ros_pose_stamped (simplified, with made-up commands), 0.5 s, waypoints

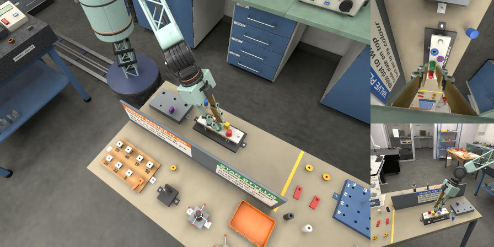R 407 -1099 104, 32 -36 -88, 76 64 2, 29. Base. Camera 204 -1533 930, 7 49 -87, 96 -26 -6
pose: {position: {x: 0.4069, y: -1.0986, z: 0.1041}, orientation: {x: 0.410, y: 0.878, z: -0.096, w: 0.228}}
gripper: {position: 0.0286}
base: {forward: 0.0000, left: 0.0000, turn_left: 0.000}

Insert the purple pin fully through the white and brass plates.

pose: {position: {x: 0.3470, y: -1.0451, z: 0.1421}, orientation: {x: 0.406, y: 0.880, z: -0.096, w: 0.224}}
gripper: {position: 0.0416}
base: {forward: 0.0001, left: -0.0001, turn_left: 0.000}
